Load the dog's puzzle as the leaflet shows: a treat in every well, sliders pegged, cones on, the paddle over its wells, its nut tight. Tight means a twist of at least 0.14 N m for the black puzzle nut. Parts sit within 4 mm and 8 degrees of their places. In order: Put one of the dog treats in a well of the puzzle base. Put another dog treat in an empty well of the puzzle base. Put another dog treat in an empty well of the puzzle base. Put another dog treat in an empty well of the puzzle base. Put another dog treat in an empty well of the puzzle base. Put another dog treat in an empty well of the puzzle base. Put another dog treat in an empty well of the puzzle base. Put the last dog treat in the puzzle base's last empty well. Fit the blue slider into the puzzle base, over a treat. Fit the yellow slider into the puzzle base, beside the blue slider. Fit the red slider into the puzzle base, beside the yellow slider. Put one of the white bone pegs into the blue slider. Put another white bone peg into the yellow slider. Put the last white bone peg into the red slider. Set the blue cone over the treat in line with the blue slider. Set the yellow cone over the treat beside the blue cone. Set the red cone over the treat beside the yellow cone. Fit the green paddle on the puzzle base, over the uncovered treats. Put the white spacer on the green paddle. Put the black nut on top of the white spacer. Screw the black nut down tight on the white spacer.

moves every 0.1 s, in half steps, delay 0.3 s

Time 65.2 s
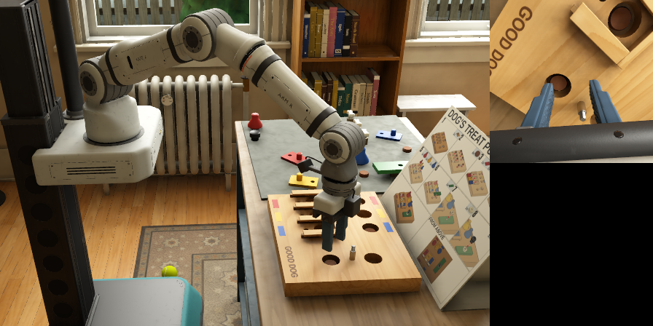C527 R547672498500600499562500578042e488578549

R543504604500482500500
R543504604503482500500
R543504604503480500500
R543504604500480500500
R544504606500480500500
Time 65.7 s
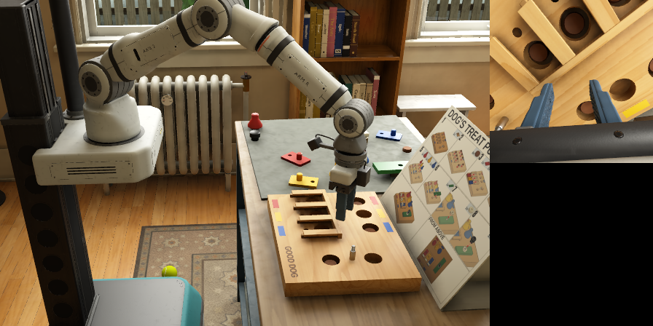C527 R558672526500600499548501588042e493571564

R543504607501480502500
R543506604501482502500
R543506604500482500500
R544504606502480499500
R544502606502480499500
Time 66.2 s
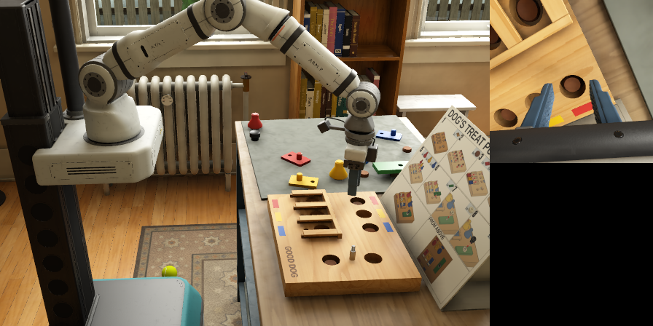C527 R567672552500600499533501594042e499569578

R544504606500480500500
R544506606500482500500
R543504601501482502500
R537502581503486500500
R527504555502490499500
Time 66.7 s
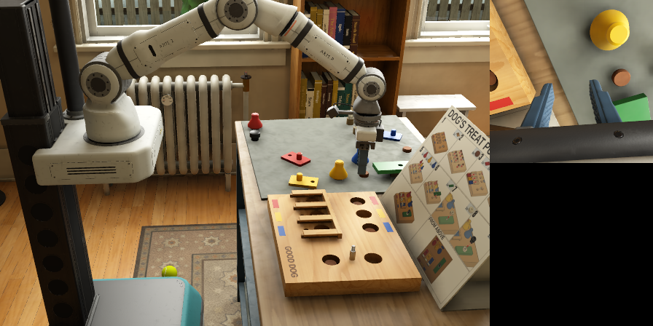C527 R578673583500600499514501599042e504572593

R520504528
R512504511500498500500
hold
hold
R507518497
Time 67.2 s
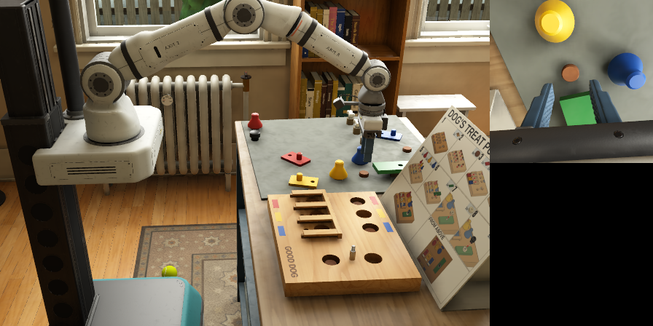C527 R584673599500600500505500600042e507577603

R509536495
R509552495
R509554498
R506550498
R507538499
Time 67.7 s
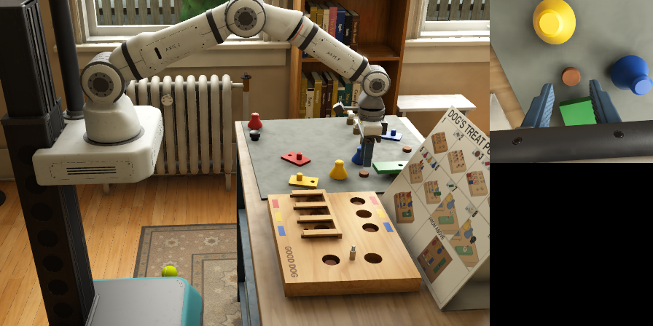C527 R584677598500600500504500600042e508579603

R507522499
hold
hold
hold
hold
